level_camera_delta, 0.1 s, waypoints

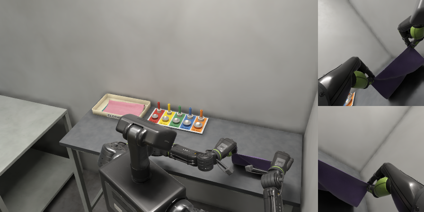R 496 1031 1004, 36 75 55, 42 -66 62, 0, tips 13 36 124, 17 48 124, 7 45 63, -11 43 56, -22 42 51. L 310 1028 1077, 47 75 47, -53 67 -53, 0, tips 10 -42 124, 17 -50 125, 7 -45 62, -10 -43 56, -22 -42 51. Base. Camera 1172, -3 57 82, 100 5 0

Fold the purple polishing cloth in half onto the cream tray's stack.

R502475517493500504501t505516495i503486494m500500500r500500500l501499501 L503476518494501505501t507486495i502516493m500500501r500500500l500500500 B500500500
